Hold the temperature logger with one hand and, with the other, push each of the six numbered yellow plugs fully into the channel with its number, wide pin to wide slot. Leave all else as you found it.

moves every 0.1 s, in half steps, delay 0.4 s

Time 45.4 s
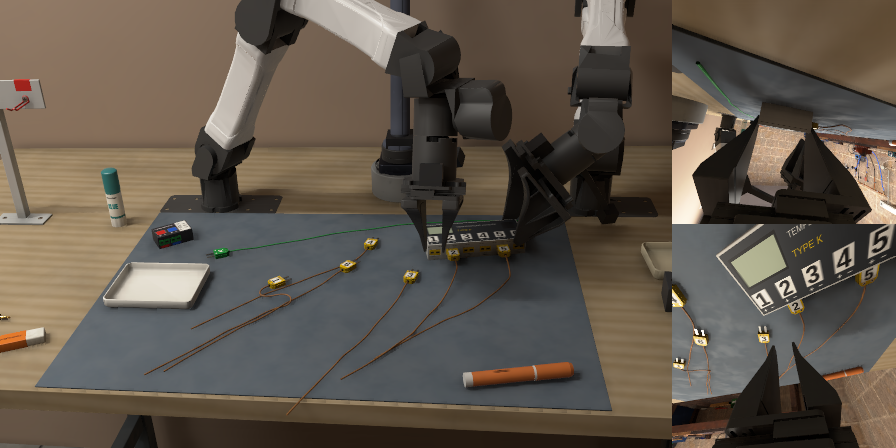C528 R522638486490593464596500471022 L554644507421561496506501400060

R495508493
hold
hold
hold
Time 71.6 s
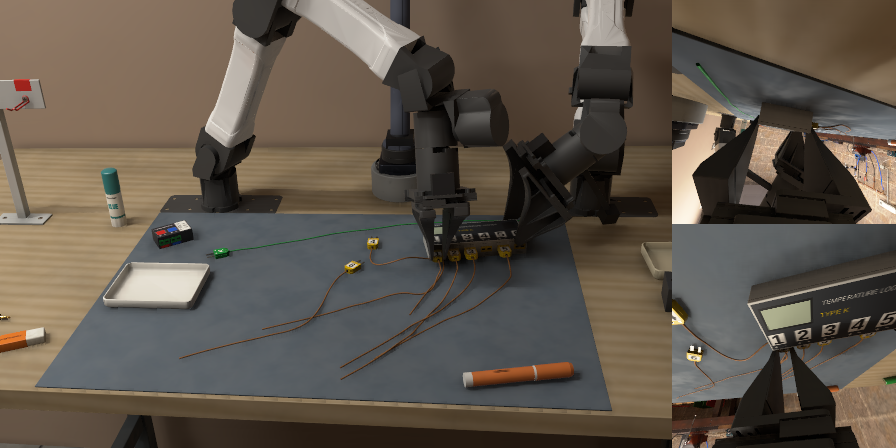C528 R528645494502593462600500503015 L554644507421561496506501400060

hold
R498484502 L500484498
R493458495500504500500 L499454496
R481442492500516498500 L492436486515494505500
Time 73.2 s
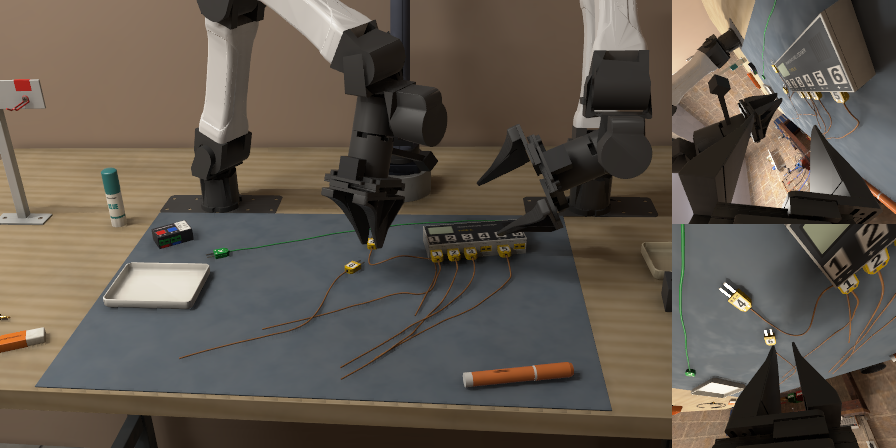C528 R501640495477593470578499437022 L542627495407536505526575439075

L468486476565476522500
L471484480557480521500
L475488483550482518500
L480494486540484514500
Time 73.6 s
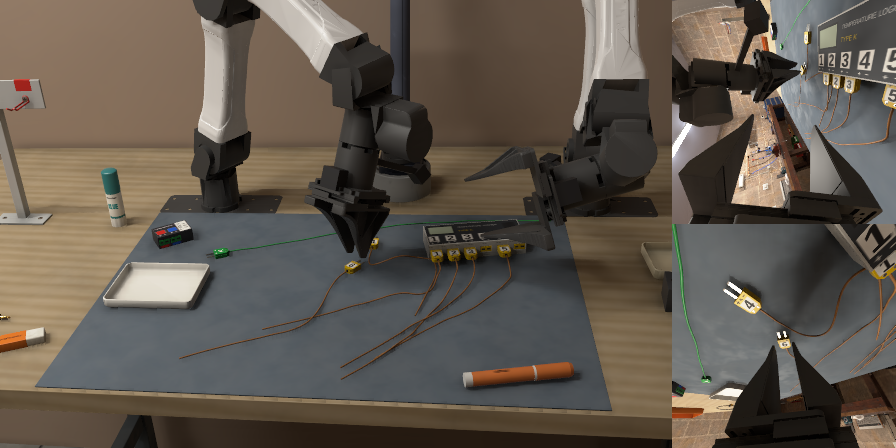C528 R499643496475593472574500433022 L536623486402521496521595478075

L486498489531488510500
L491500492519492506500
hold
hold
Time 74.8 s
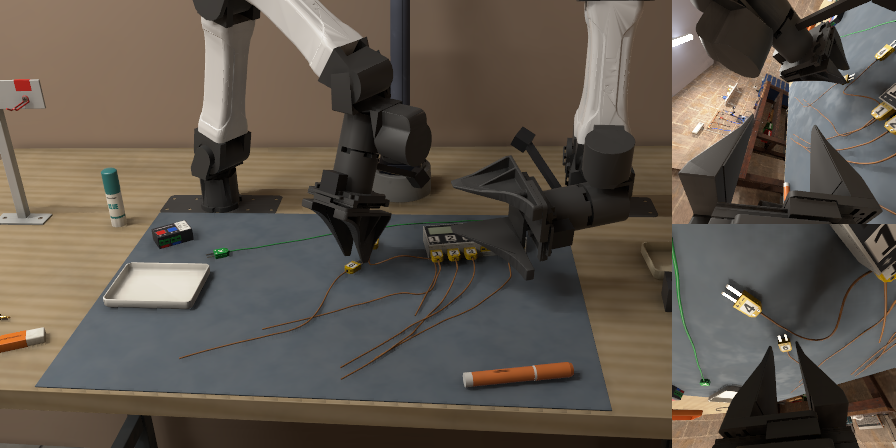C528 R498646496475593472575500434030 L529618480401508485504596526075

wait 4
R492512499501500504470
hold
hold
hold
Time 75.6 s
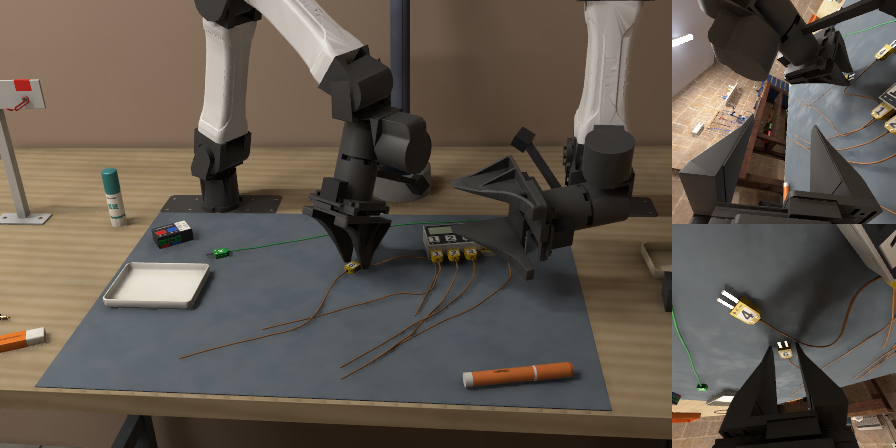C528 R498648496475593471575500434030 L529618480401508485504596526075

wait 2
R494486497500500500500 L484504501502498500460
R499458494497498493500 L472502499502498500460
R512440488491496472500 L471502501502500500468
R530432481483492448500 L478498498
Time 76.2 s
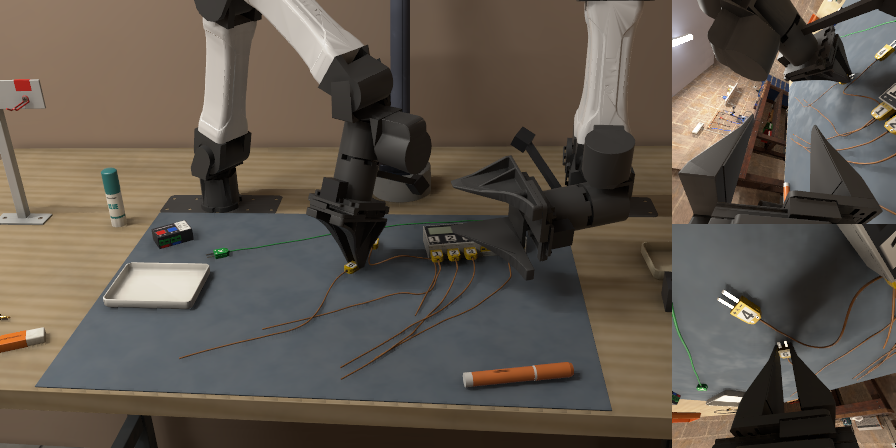C528 R498648496475593472575500434015 L529618480401508485504596526075

R534438480479490437500 L485496495
R531454486480488435500
R529466487481488437500
R529468487481488437500
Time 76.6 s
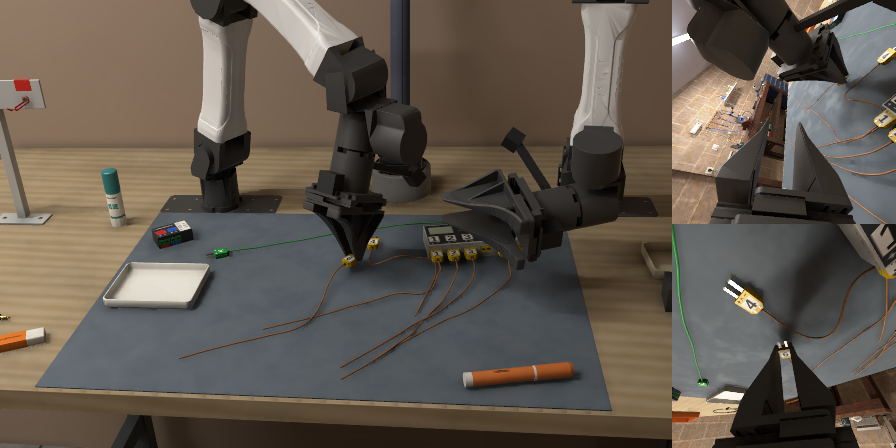C528 R499641495485594469575490435015 L525619480401508485504596528030

R531464486480488435500
R531462486480488435500
R531462486478488435500
R529464487480488435500
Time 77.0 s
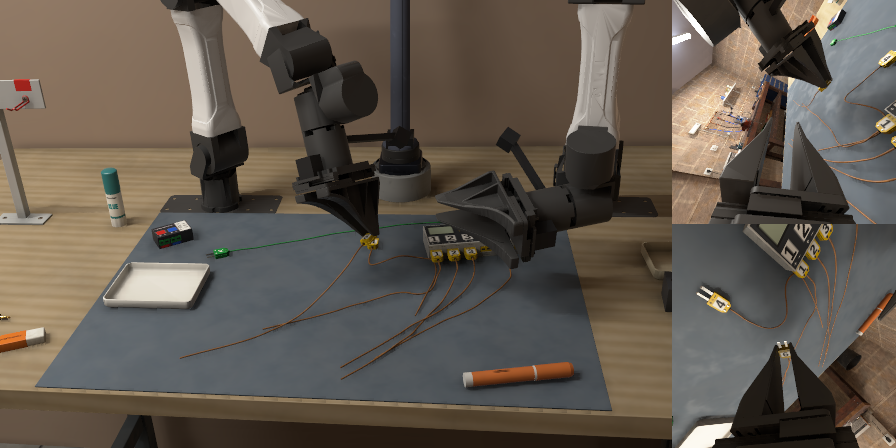C528 R506633491528586457566450444015 L524619481401508485504596527030

R525464488482488435500
R523470488483490438500
R517480495487490449500
R514486501492490458500
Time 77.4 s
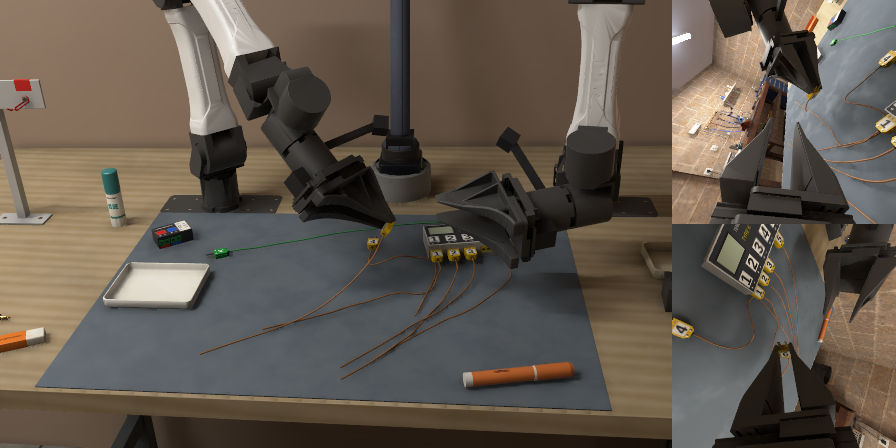C528 R512626488563559450541419458015 L524619481401508485504596527030

R510490500494492468500
R504494501496494477500
hold
R499504504
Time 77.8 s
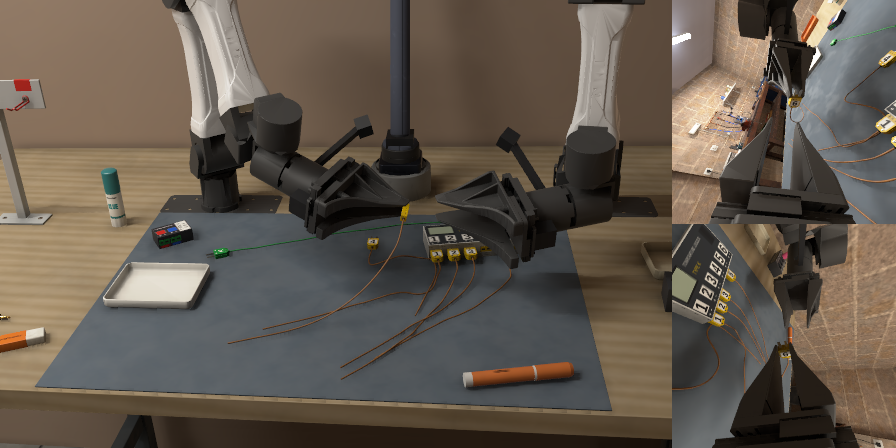C528 R517620485583523449509405470015 L524619481401508485504596527030

hold
hold
hold
L485500495498494502500
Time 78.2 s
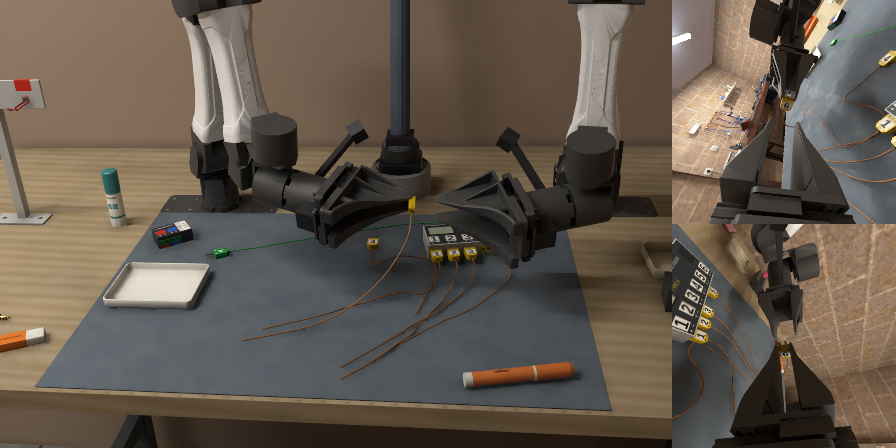C528 R518617485587510451497404474015 L524619481401508485504596527030

L472502497495492503500
L465506504497492504500
L466508506502494502500
L474508507
L481506505
hold
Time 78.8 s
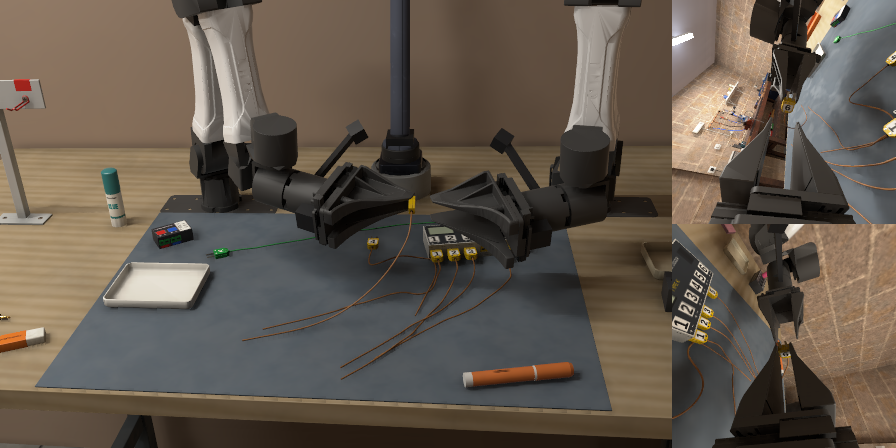C528 R518617485587510451497404474015 L521618480402506482502597525030

hold
L496502497
hold
hold
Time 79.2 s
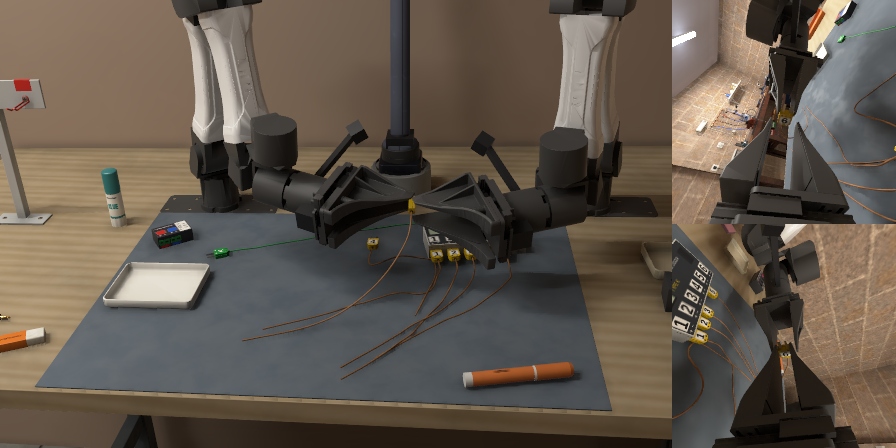C528 R518617485587510451497404474015 L516619481402506481501597525030

hold
L496502497500498500470
hold
hold
R499502504500500498500
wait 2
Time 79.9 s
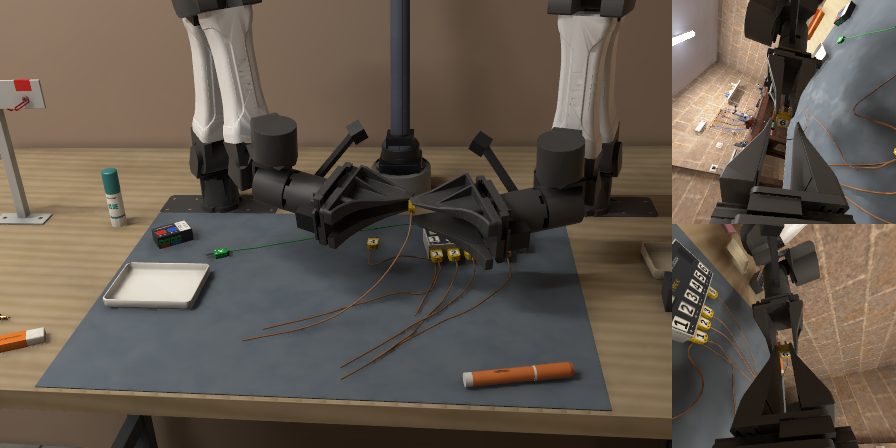C528 R518618485587511451497404473015 L516619481402506480501597525015

R497502504500500498540
R497502504500500498540
R497504504502500498540
R499504504502500498524
hold
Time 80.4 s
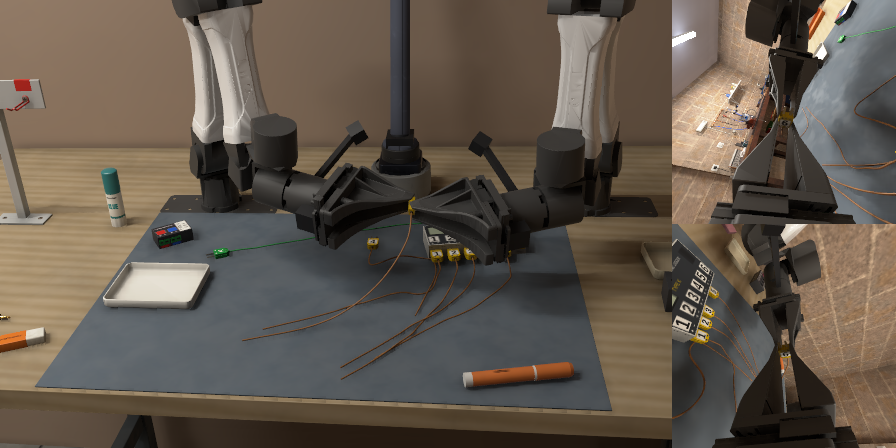C528 R518618485587510451497404474030 L516619481402506480501597525015

hold
R498506502
hold
R495506505502498500500
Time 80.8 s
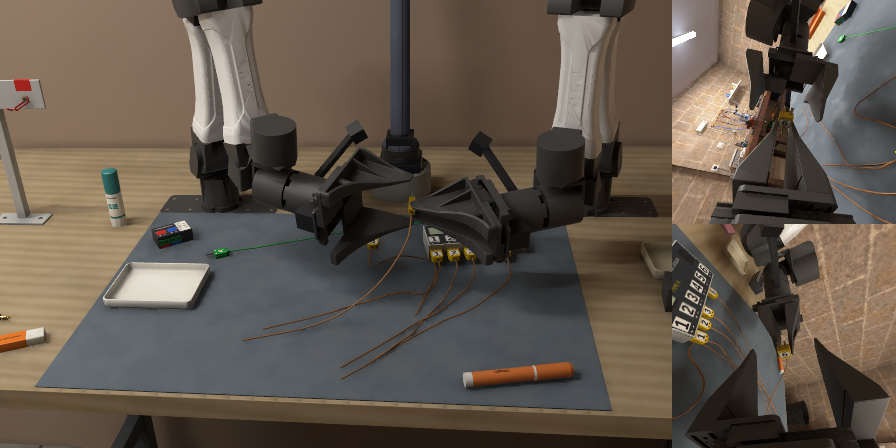C528 R518618485587510451496404474075 L516619481402506480501597525015

R479502516497496504500
R462502529489492506500 L500504498502498498500
R469502535473482515500 L521506498501494492500
R490506533457472520500 L541510498501488482500
R505508529448464525500 L545516488498480465500
R510508524446462526500 L537526478497476451500
R513504519445464524500 L534532480495478438500
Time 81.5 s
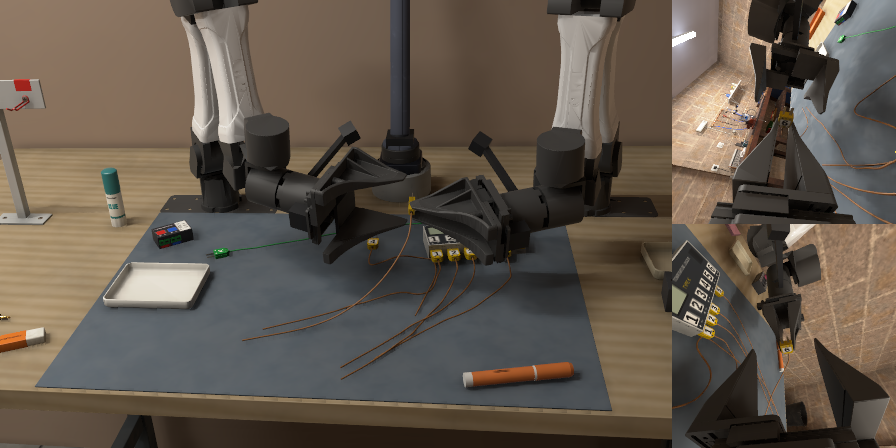C528 R513618488588510454500402479075 L516619481402506480501597525015

R515506517445464524500 L537530485494484434500
R519508518445462524500 L542520492493492431500
R522506523447460524500 L544516502493500431500
R522506523444460526500 L549516509491506429500
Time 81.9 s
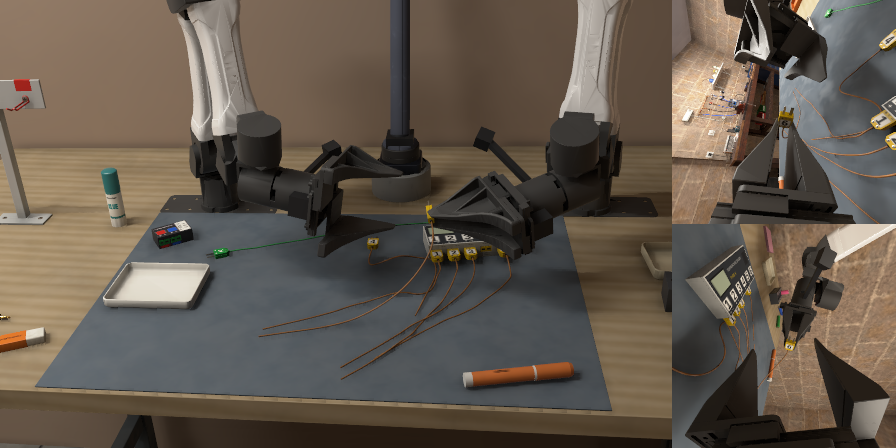C528 R514622494595515472519403514075 L524624479411532468523593527015

R523506521445460524500 L552514514493510431500
R523506519445460524500 L556512517495514432500
R523508517445462524500 L560510517497518432500
R522510514444464526500 L559514519498520436500
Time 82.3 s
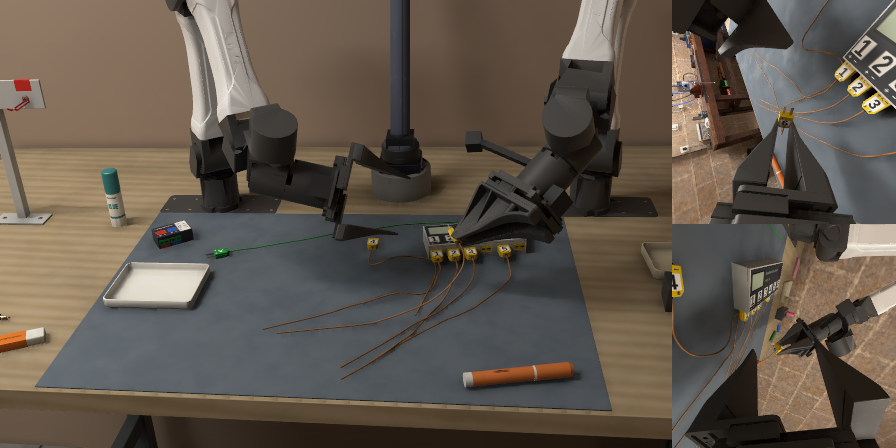C528 R517626498596526488528420553075 L533631479437568463563573527015

R522512512442464526500 L559518521501520441500
R522514512444464526500 L553520520502520447500
R524516511447464524500 L543520518502518456500
R523518508453468522500 L529530518500514469500
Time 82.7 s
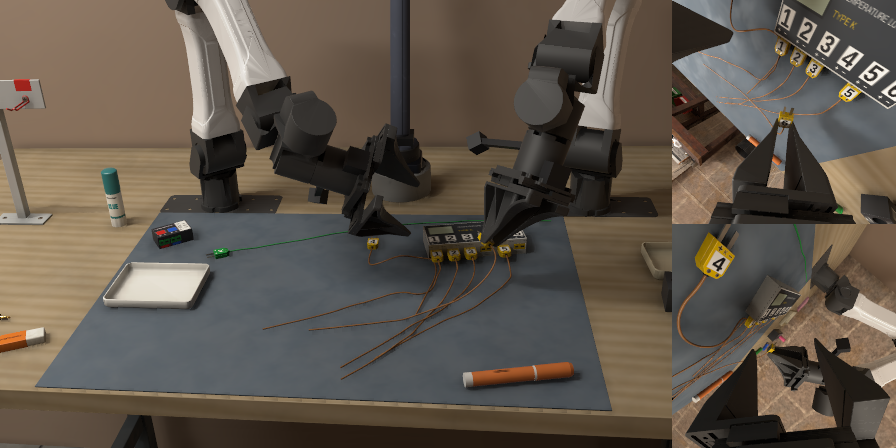C528 R521629502591541502521449584075 L544634482470589466591537518015

R521524506462474519500 L517538516499508482500
R519532506477484516500 L513544517500504488500
R520532504488494510500 L509540516
R514522501 L506526511
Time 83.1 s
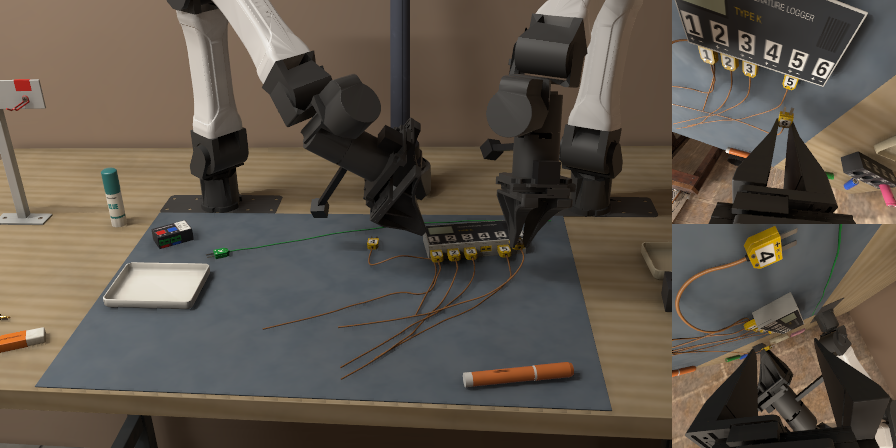C528 R526633505582557506503486599075 L554639487497595469600506507015

hold
R505504497498500500500 L502508502
hold
hold
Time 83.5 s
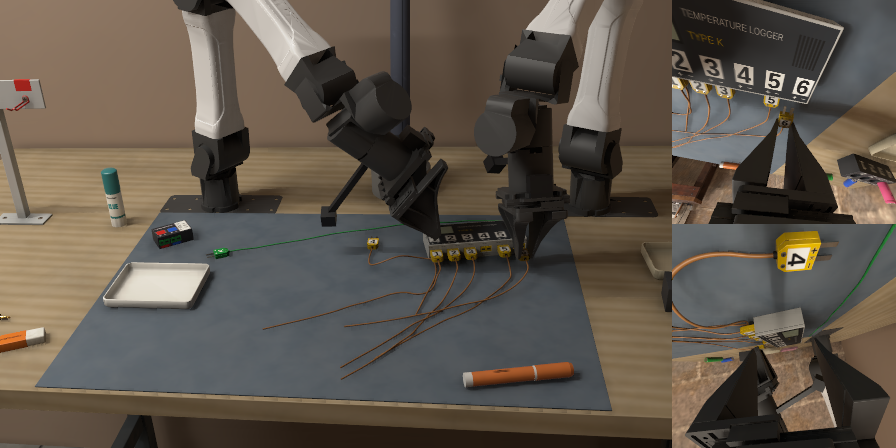C528 R529638506576565505494500600075 L556645489501595469600500504015

hold
R512510500500502500500
R518514501500504500500
R518522501502504500500
R512526500502504502500
R506526499
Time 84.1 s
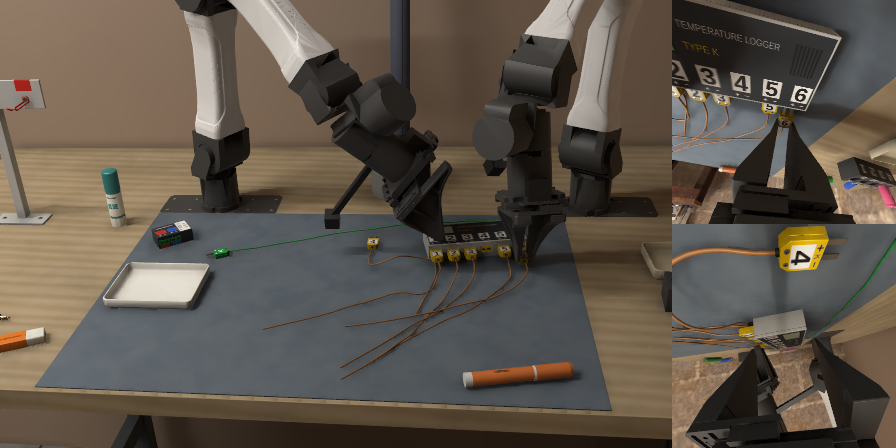C528 R529638506577564504494500600075 L555646490501595469600500504015

R502522500
hold
hold
hold
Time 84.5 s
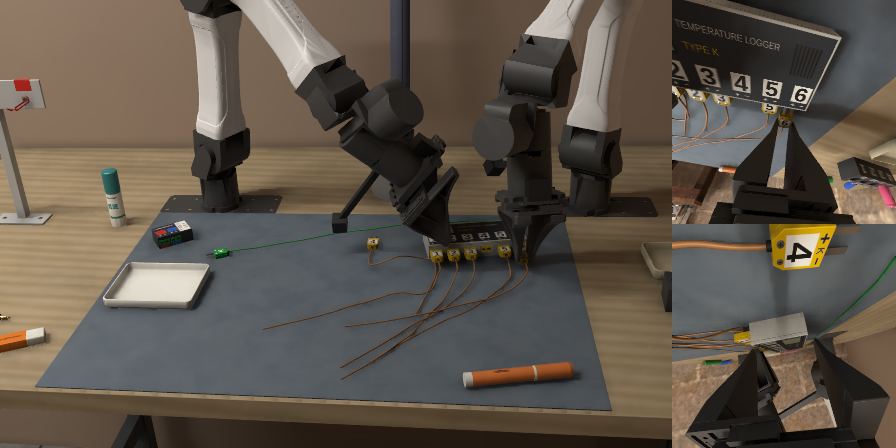C528 R532641506576564504496499600075 L555646490501595469600500504015

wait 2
R498514502500502502460
R498514502500502502460
R497514504502502502460
R497514504502502502490
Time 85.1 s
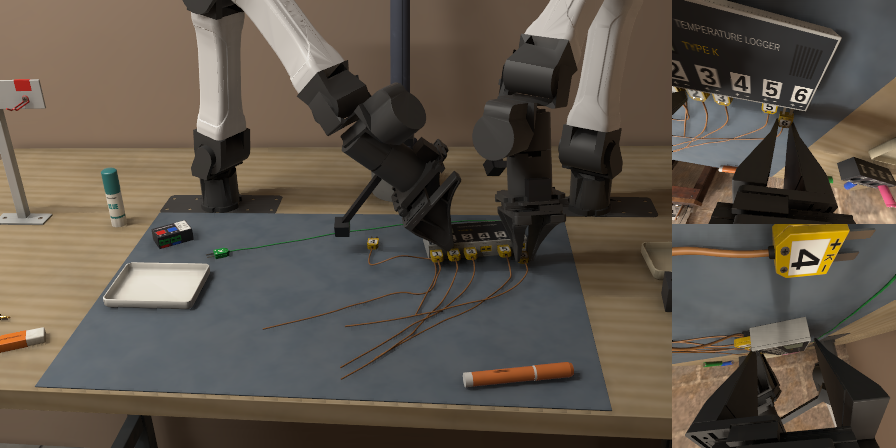C528 R533642506577564503496500600075 L555646490501595469600500504015

R495514503500502502490
R495514503500502502490
hold
R495514503
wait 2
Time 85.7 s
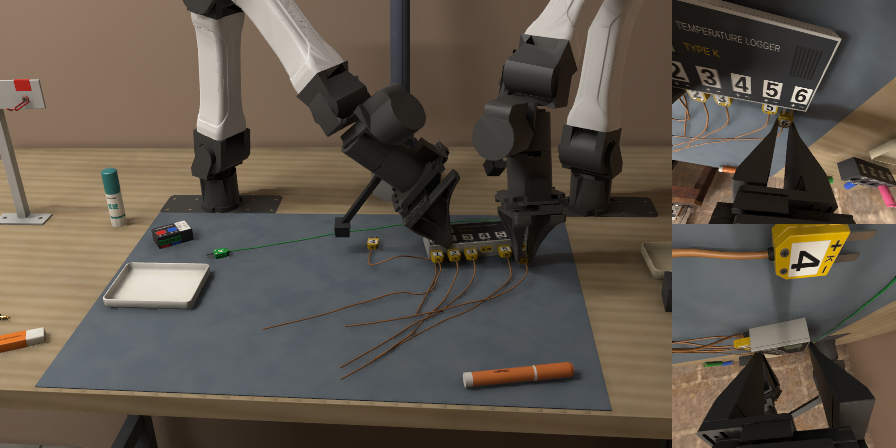C528 R533642506577564503497500600060 L555646490501595469600500504015

hold
L503506505501502496500
L504504509503504496500
L506504511503504494500
L508502514505504495500
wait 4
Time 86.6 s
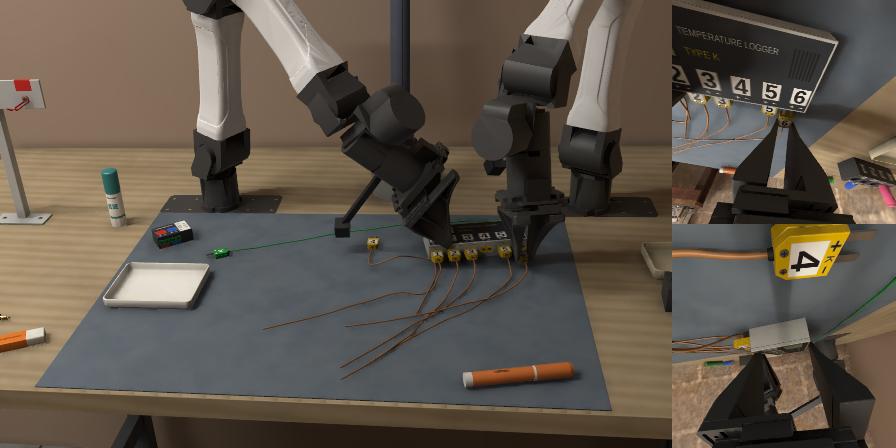C528 R533642506577564503497500600060 L556646491501595470600499502015

hold
R497512504 L501500504
R498510502 L500500502500500500500
L500500502500498500500
R498508502500500502500 L498500502500496500500
L501500504
R498506502 L505500507502498498500
R500504500 L506500509505500497500
R500504502500500500500 L508502512505500497500
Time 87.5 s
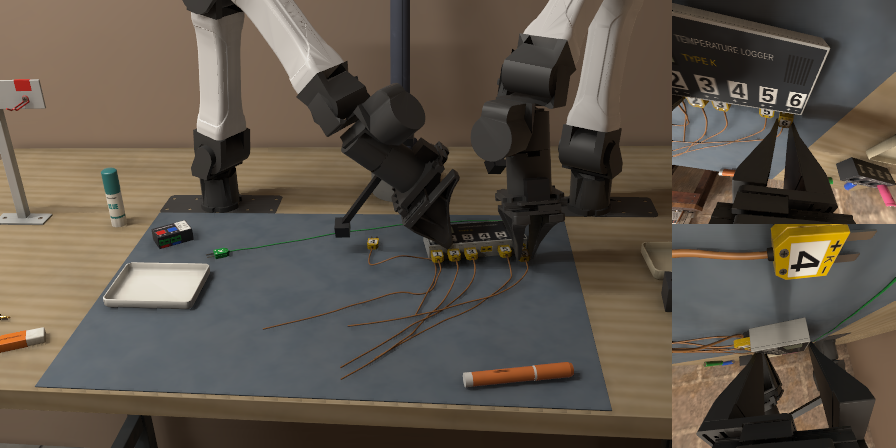C528 R533642506577563503497500600060 L556646491502596471600499503015

R500502500 L509504518509500496500
R500500500 L511508527513502494500
R497504493498504502500 L514510531516502493500
R492508488497506506500 L513510529516500493500
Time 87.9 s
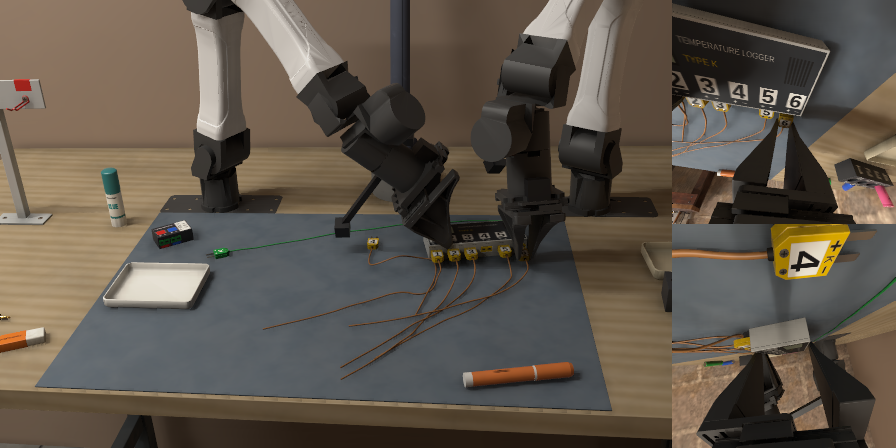C528 R533642506577563503497500600060 L556646492503596472600498504015

R489510482495510507500 L514510531516500493500
R486512479495512507500 L516512534518502491500
R484512477 L516512534
hold
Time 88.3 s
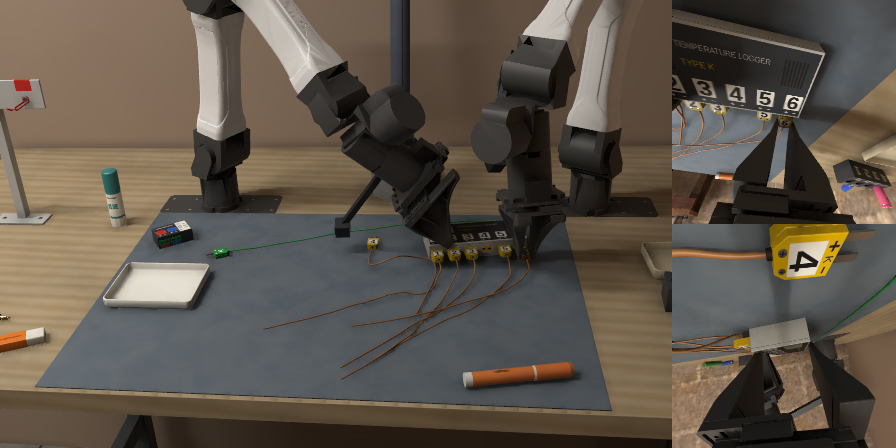C528 R532642506577564503497500600060 L557646493503597474600497503015

hold
hold
hold
L514508533515502495500
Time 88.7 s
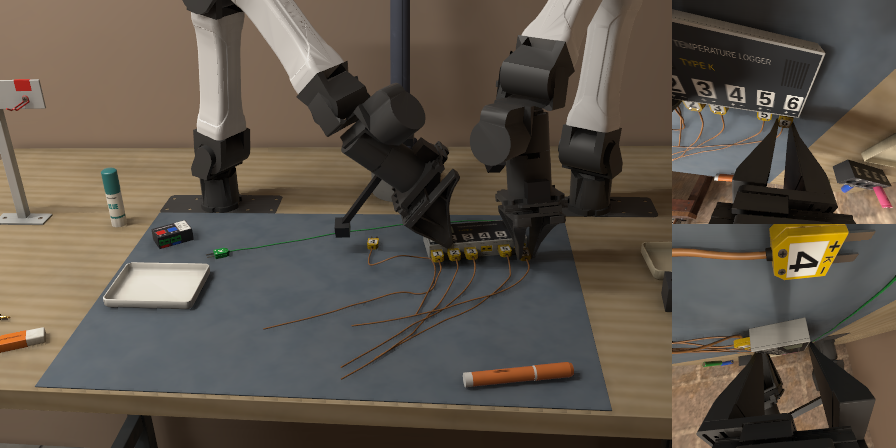C528 R532642506577564502497500600060 L557646493504597475600497503015

L512504533513504496500
L511502530
R482514476 L511498530511506498500
R480518478496514509500 L508500532508506500500
R475524481500514512500 L510502534506504501500
R470528484499514514500 L511504537506504501500
R466534483501516516500 L515508541
R463534469496522520500 L519510559522504494500
R457534447490530521500 L529514583535504488500
R444534410479546525500 L543516618550504485500
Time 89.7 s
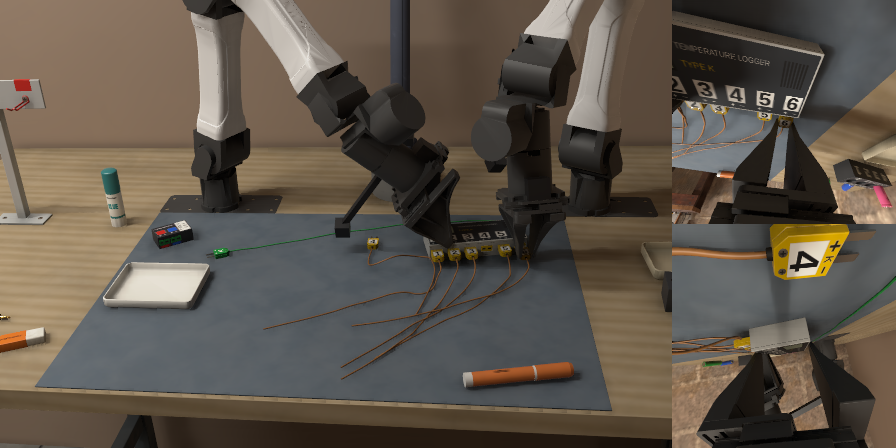C528 R532642506577564502497500600060 L557646493501596471600499502015

R429530369469562527500 L558516656563502481500
R412524329456580530500 L576510691580504474500
R396518297445594532500 L589506718595508469500
R393516290443596534500 L591506719597514470500
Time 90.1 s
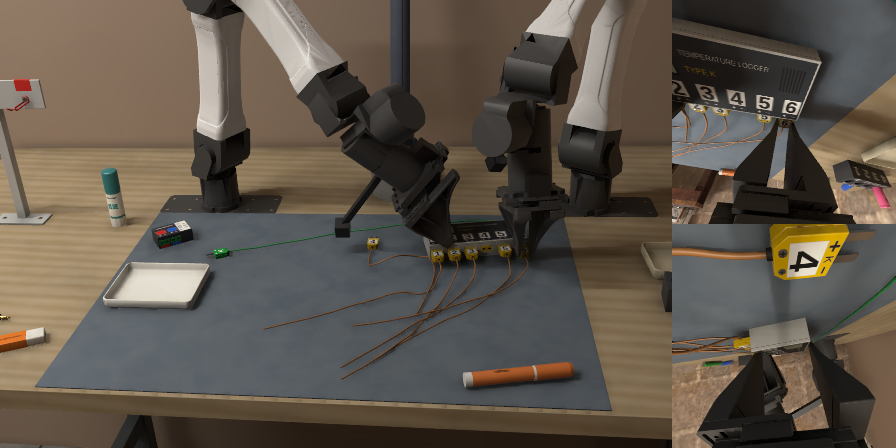C528 R532642505577564502498500600060 L557646495501596471600500503015

R393514290 L591508717595518469500
hold
L594510711
L594508711600506468500
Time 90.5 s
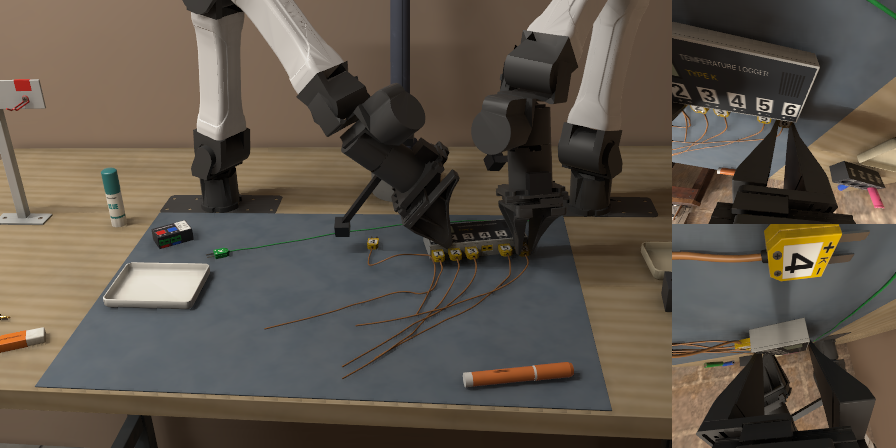C528 R532643504576565499501500600060 L557646497501596472600500503015

R399514300445590532500 L588506704597502470500
R425512339455570524500 L569512662578504476500
R455510384466546516500 L548516613554508484500
R473508426478528510500 L531514573535506488500
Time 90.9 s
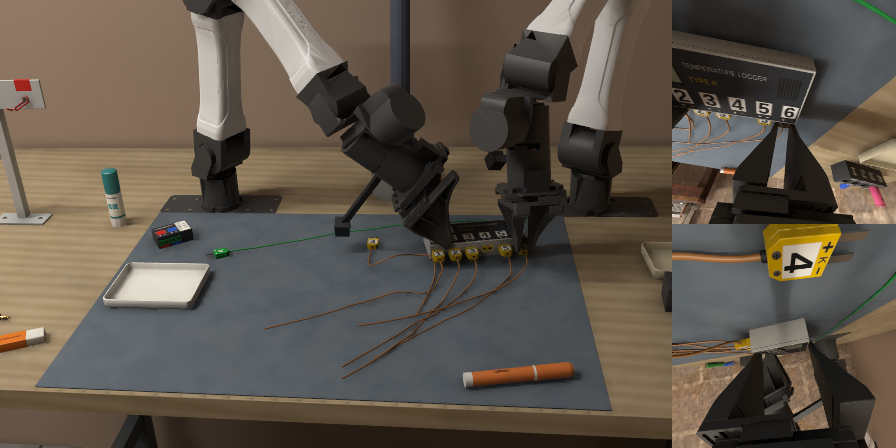C528 R531643504576565500501500600060 L557646497500596470600500501015

R486504457487514506500 L517510540520506494500
R487504463487512504500 L514510535517504495500
R487504463 L514510535
hold
hold
R490506476493508505500 L508506520509504496500
R494506491497502504500 L502502500500502498500
R495506505502498502500 L497496485494498501500
R495504515506496501500 L491492474489498504500
R497502507502498500500 L494494487493500503500
R495500495500502500500 L498498502500502502500
R495500493498502500500 L497500504502502500500
hold
hold
R497500495498502500515 L500500500502500500510
L500500502502500500507
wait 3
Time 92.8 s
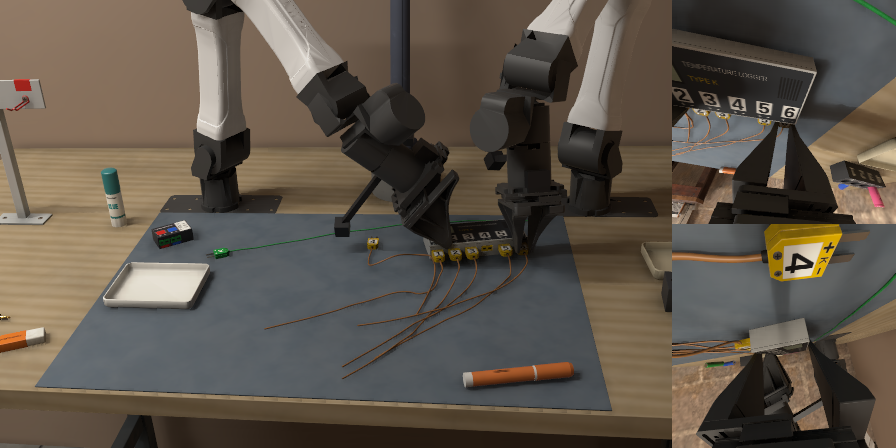C528 R532642506577564502498499600060 L557646496501595468600501504017

hold
hold
hold
R495496495
